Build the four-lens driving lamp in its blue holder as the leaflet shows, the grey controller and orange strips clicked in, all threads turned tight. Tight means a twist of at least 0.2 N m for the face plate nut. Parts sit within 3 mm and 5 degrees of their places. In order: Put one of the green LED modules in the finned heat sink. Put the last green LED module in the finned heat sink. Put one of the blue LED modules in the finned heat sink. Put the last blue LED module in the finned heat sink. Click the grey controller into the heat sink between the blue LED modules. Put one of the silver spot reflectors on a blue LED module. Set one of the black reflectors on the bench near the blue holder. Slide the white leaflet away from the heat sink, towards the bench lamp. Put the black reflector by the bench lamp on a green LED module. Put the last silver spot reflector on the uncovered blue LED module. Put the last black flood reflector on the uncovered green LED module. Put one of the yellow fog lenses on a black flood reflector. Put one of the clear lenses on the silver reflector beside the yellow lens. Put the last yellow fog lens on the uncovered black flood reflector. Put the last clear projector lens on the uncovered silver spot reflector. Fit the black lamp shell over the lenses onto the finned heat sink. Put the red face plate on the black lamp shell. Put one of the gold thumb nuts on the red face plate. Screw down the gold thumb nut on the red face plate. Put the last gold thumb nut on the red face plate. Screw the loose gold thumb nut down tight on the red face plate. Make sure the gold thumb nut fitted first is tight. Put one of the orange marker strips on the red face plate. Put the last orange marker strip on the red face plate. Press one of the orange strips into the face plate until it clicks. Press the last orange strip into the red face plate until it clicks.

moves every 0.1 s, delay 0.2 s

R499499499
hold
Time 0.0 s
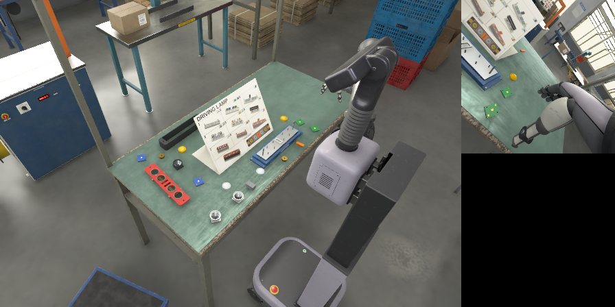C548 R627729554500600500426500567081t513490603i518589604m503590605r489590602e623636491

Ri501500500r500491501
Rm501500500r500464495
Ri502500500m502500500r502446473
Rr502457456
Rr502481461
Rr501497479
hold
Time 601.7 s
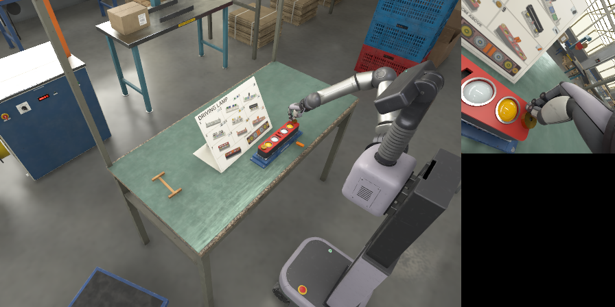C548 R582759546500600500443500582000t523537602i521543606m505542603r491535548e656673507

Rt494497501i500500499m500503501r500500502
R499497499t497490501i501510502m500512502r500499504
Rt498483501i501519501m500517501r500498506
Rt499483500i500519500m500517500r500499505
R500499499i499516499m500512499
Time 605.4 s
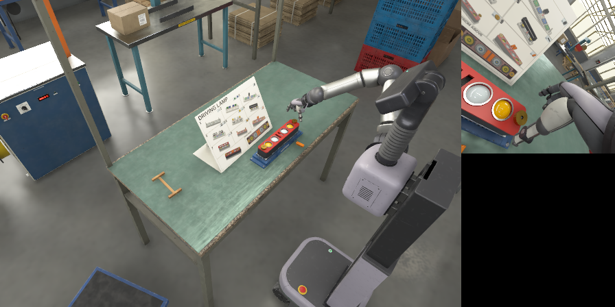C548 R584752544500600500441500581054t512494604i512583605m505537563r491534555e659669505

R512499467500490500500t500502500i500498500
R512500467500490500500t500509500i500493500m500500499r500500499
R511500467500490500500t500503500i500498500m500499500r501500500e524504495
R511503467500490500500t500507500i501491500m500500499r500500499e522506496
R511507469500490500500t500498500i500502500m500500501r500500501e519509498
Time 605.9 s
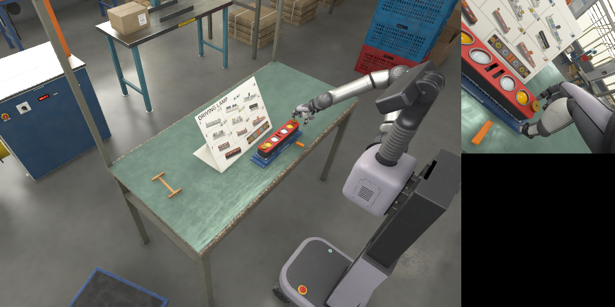C548 R589751532500600500430500572034t513507605i512572605m505537562r491534555e668668502

R508515476e512513503
R505524484500495499500i500504500e505518508
R502531492
R501534497
R500534499
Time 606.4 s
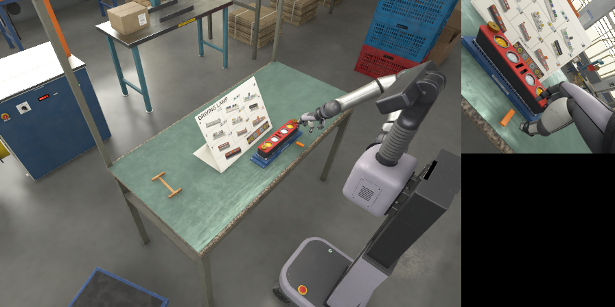C548 R593756520500600501422499563032t513509605i512570605m505536563r492534556e675673503

R500533499
R500528499
R500521499
R500512499
hold
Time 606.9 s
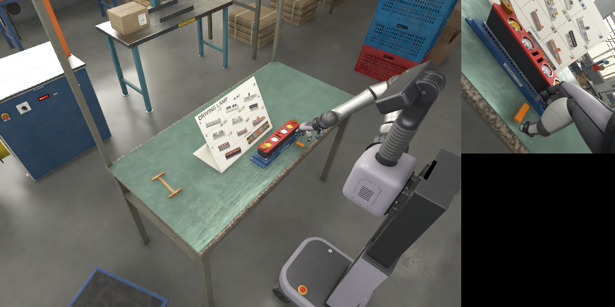C548 R593771520501600500422500562032t513508605i513570605m505537563r492534556e673683508

hold
hold
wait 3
R499503501
R498506502499499501500
R498510502
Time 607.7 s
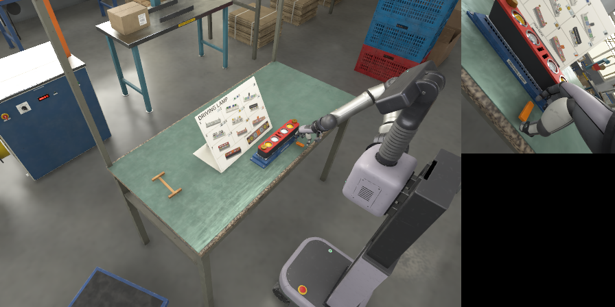C548 R593774519500600500422500562032t513508605i513570605m505537563r492534556e672685509

R499512501
R499511501
R500510500
hold
hold
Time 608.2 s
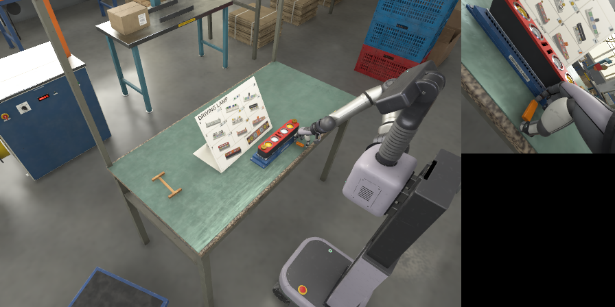C548 R593778520500600499421500561032t513508605i513570605m505537563r492534556e671688510

R499500499
Rt500504500i500496500
Rt500505500i500495500
Ri500495500
Rt500504500i500495500
Rt500504500i500495500
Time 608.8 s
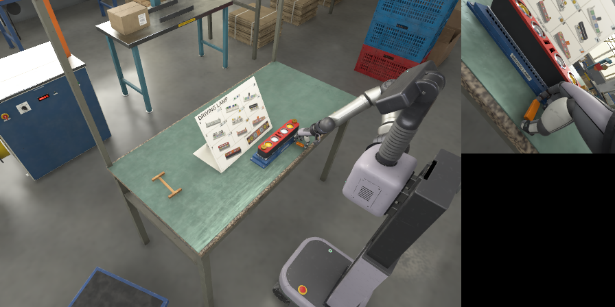C548 R593779520500600500421500561027t513512605i513567605m505537563r492534556e671689510

Rt500504499m500500499
Rt501514497i502486497m500500498r500500498
Rt502524494i503477494m500500497
Rt502526493i503474492m500500497r500500497
Rt502528493i503473492m500500497
Rm500500497r500500498
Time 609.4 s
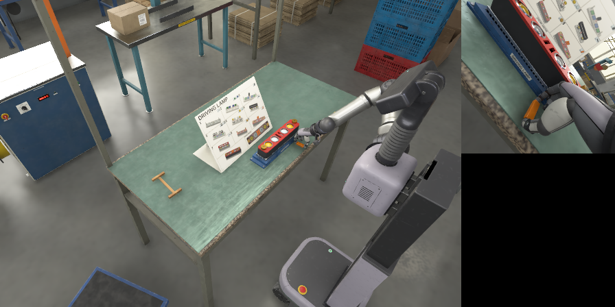C548 R593779520500600499421500561023t513514604i513563605m505537561r492534554e671689510

Rt502527492r500500498
Rm500500497r500500498
hold
R500498499t503527492i502473491m500500498r500500498
R500494499m500500498r500500498
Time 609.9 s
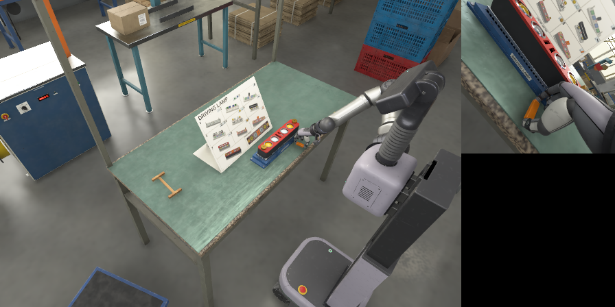C548 R593779520500600499421500561022t512515604i514563605m505537557r492534551e671689510

R500488499
R500477499m500501498r500501498
R500466498
R501455498e510468486
R500449498
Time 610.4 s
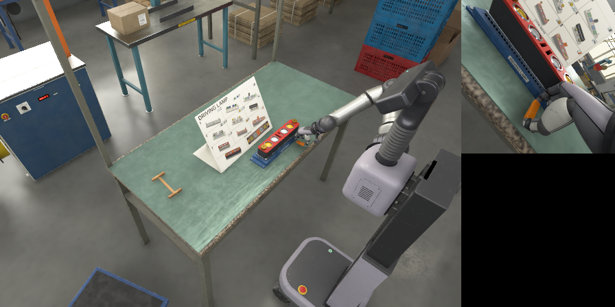C548 R593776520499600500421500561022t513515604i512563605m505537554r492534549e672687509

R494448499t503527492r500501499
R485453499500501499500
R469467501501503499500
R455482502501505500500
R445495502500506500500
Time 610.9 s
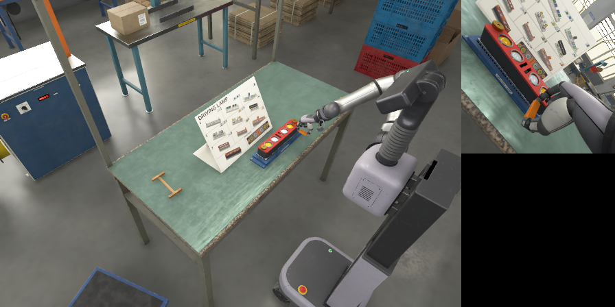C548 R592756520499600500421500561023t513515604i512563605m505538553r492536547e674672503

R443500502500506501500
R451508501500505501500
R463515500500504501500
R479518500
R490516500
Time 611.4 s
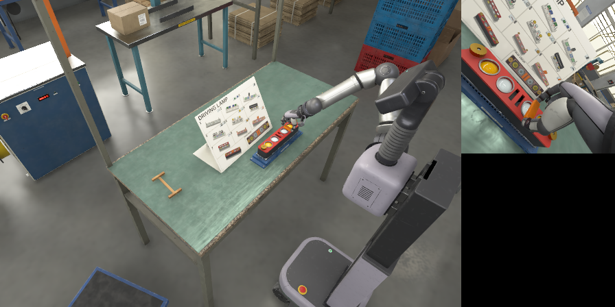C548 R571752521500600500426500568023t513515604i512563605m505538553r492536547e651666504

R497509499
hold
hold
hold
R500500499t501527492
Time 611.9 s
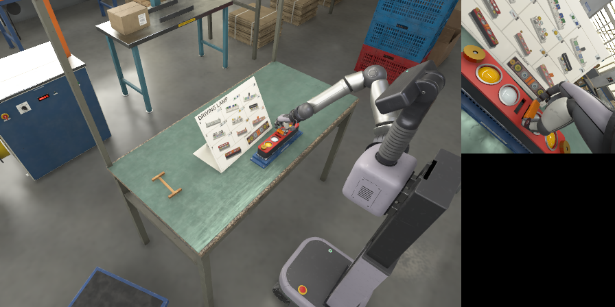C548 R565758522499600500428500569023t513515604i512563605m505538553r492536547e643670505

hold
hold
R500499499
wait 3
R500500499500499500500
R500502499500498500500
R501503498
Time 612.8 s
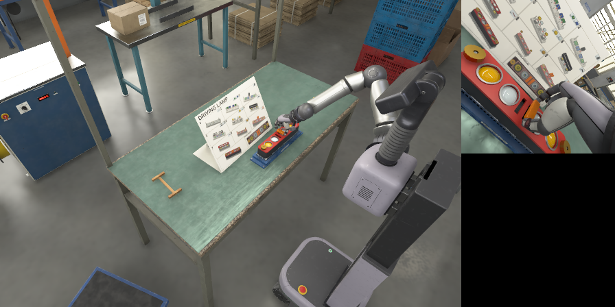C548 R565758522499600500428500569023t513515604i512563605m505538553r492536547e644670505

R501504498
R500504498500499501500
hold
hold
hold
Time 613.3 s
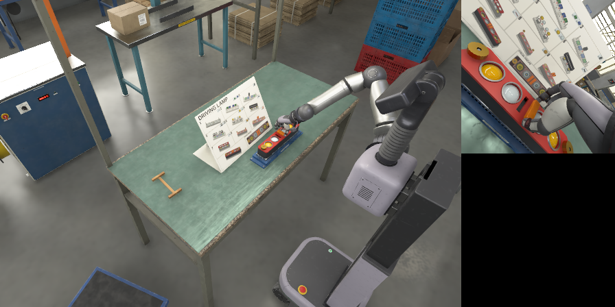C548 R565760521499600500426499567023t513515604i512563605m505538553r492536547e644671506

R500500499
R500501499
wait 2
Rt501521495i503479494
Rt500507499i501493499
Rt500499500i500501500
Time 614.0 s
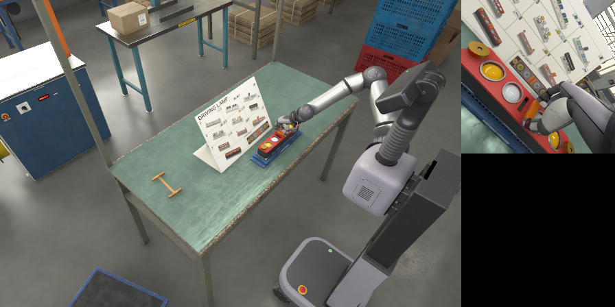C548 R565760521498600500426499567023t512515604i512563605m505538553r492536547e644671506

Rt500498500i500502500
Rt500496500i500502500
Rt500496500i500503500
Rt500493500i500507500m500499504r500499504
Rt500495500i500508500m500498506r500498505
Rt500497500i500503500m500499506r500498506
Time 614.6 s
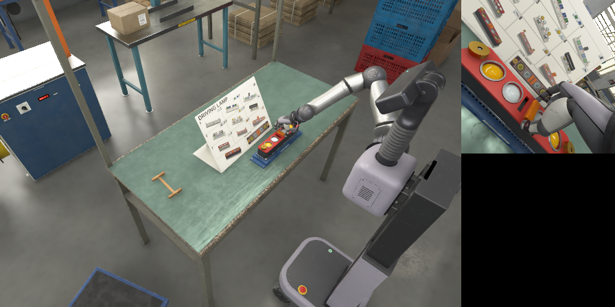C548 R566760521498600500426499567029t512511604i512568605m505538553r492536547e644671506

Rm500500505r500499505
Rt501501500i501498500m500501504
Rr500500502
Rt500501500
hold
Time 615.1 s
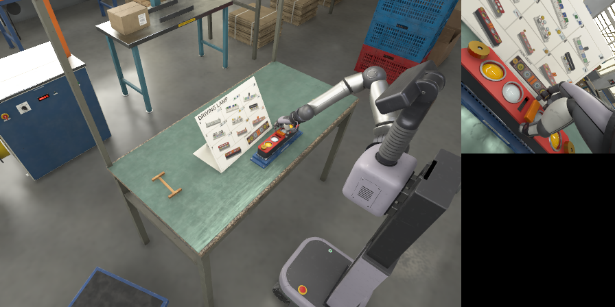C548 R565761521498600500426499567035t513507604i512572605m505537561r492534555e644671506

hold
R500493499
R500485499
R502472500500498500500
R506464502500495499500t500498500i500502500
R513469506500489499500
R520481509500483499500
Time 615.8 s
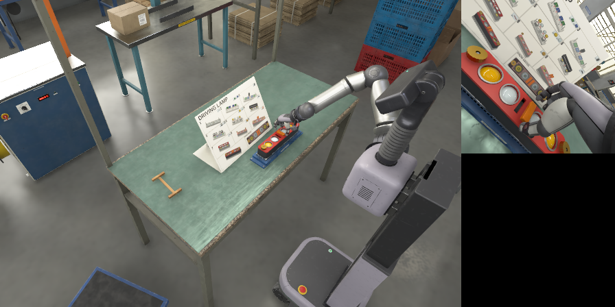C548 R566756521498600500426499567034t512508604i513571605m505537562r492534555e645669505

R524493512500479500500
R525498514500478500500
R525499514501478500500
R524499513501477500500
R525500513501477500500
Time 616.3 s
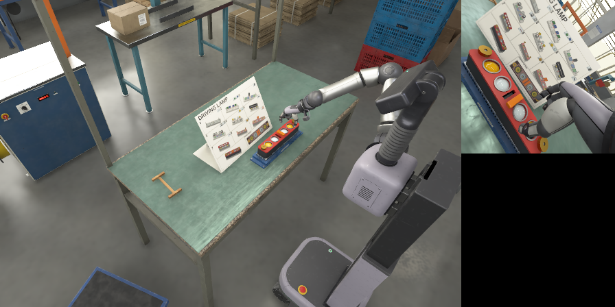C548 R574748526499600499412500548037t512506604i513573605m505537562r492534555e658666503

R525500513500477499500
R525500513500477499500
R525499513500477499500
R525499513501477500500
R526499513501477500500
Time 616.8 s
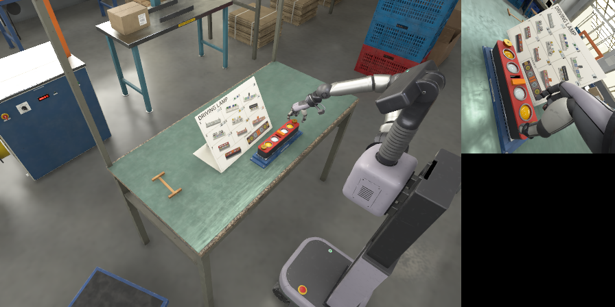C548 R585748532500600499401500517037t512506604i513573605m505537562r492534555e674681507

R525499514501477500500
R525499514500477500500
R524500514500477500500
R525500513500477500500
R525499513501477500500
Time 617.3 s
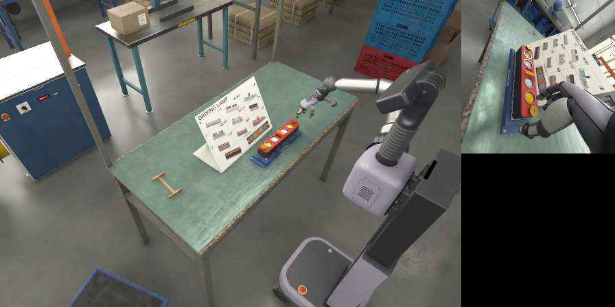C548 R596748538500600500402500483037t512506604i513573605m505537562r492534555e680690507

R525499513501477499500
R525499513501478499500
R525499513500478499500
R525499514500478500500
R524499513500478500500
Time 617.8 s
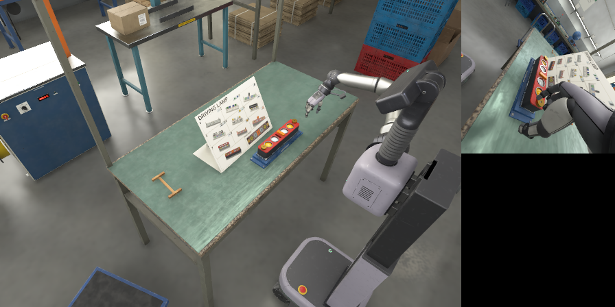C548 R607748544500600500413500451037t512506604i513573605m505537562r492534555e678691508

R523499512500479500500
R520499511500481500500
R516499508500485500500
R511499505500490499500
R506499502501494499500
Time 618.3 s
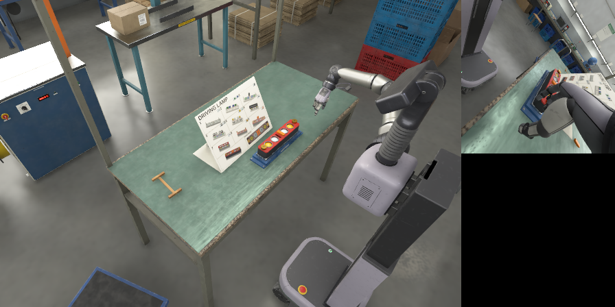C548 R617748550499600500433499426037t512506604i513573605m505537562r492534555e672691510

hold
hold
hold
hold
B502496503
B504489509
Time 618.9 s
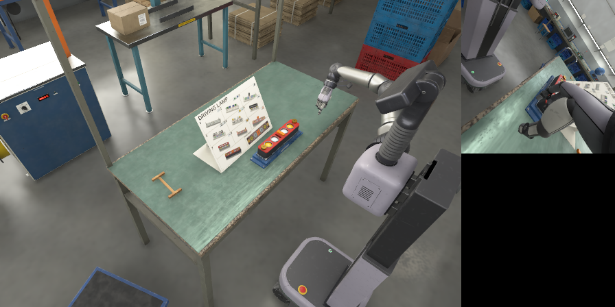C548 R620748552500600500441500420037t512506604i513573605m505537562r492534555e670691511

B507480517
B510472523
B514464529
B517458535
B520452541
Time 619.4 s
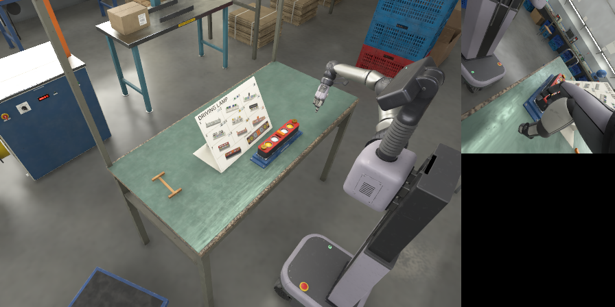C548 R617748558500600501444500417037t512506604i513573605m505537562r492534555e668691520

B522446546
B524441550
B526438552
B527436555
B528434557
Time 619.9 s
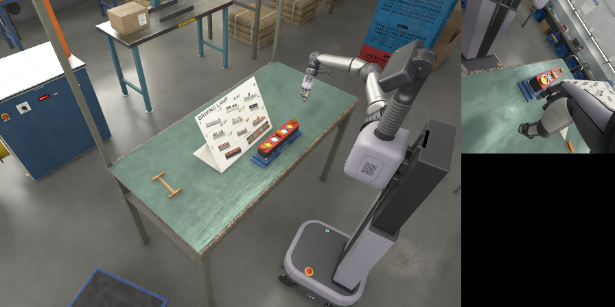C548 R602748580500600501457500410037t512506604i513573605m505537562r492534555e659691549

B528432558
B528432557
B528433556
B527436554
B526439552
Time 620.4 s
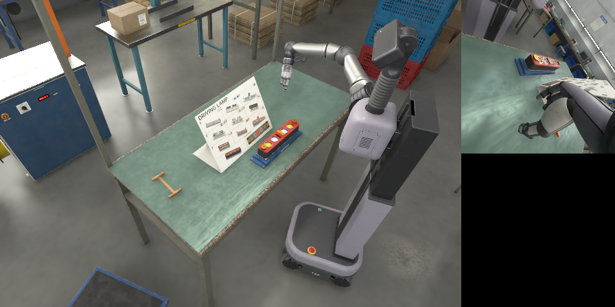C548 R578748605500600500477500403037t512506604i513573605m505537562r492534555e639691587

B524443549
B521448544
B518454539
B516460533
B513467528
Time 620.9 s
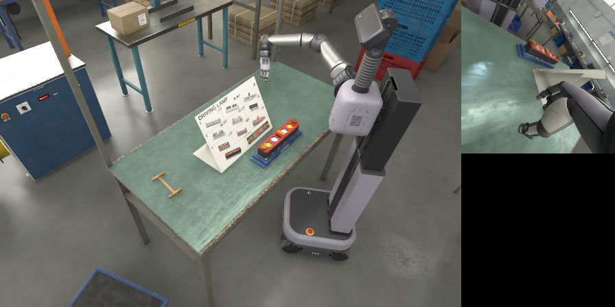C548 R551748623500600500495500400037t512506604i513573605m505537562r492534555e615691616

B510475521
B506483515
B503491508
hold
hold
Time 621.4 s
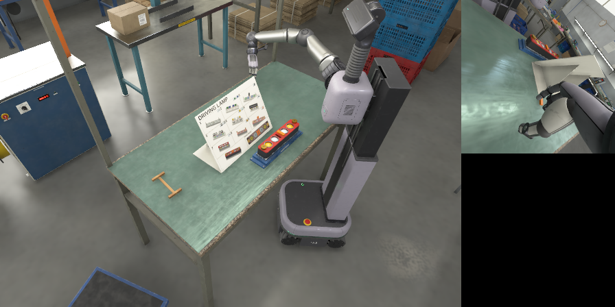C548 R536749630500600500504500400037t512506604i513573605m505537562r492534555e601691629

hold
hold
hold
hold
hold
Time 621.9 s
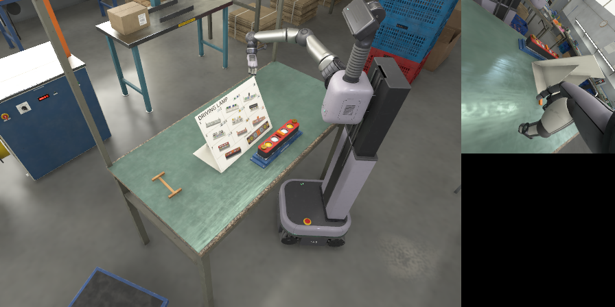C548 R536748630499600500505500400037t512506604i513573605m505537562r492534555e600691630

hold
R498501494500498500500t500501500i500499500
R495504487500495500500
R489509475500490500500
R484514464500486500500
R480518455500482500500
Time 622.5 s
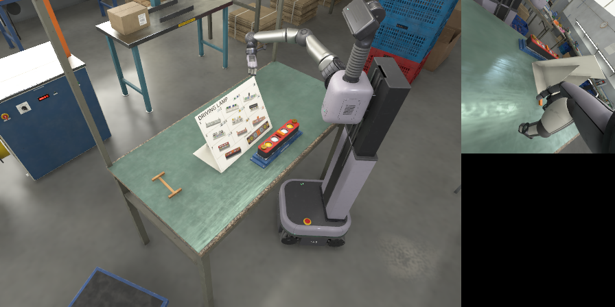C548 R536749629499600500507500400036t512506604i513573605m505537562r492534555e599691629

R478520451500480500500
R477521449500480500500
R477521449500480500500
R478522450500481500500
R479524454500483500500
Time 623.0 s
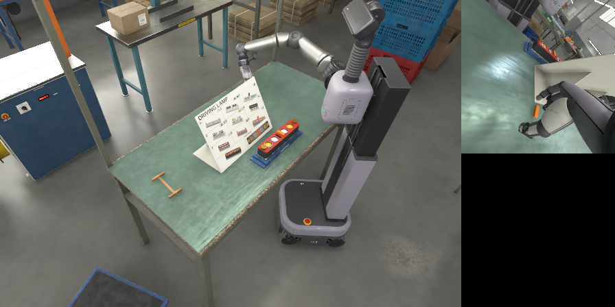C548 R527756611500600500532500405035t512507604i513572605m505537562r492534555e586692621

R484527463500487500500
R489529473500492500500
R494526483
R496520489500499501500
R498511494
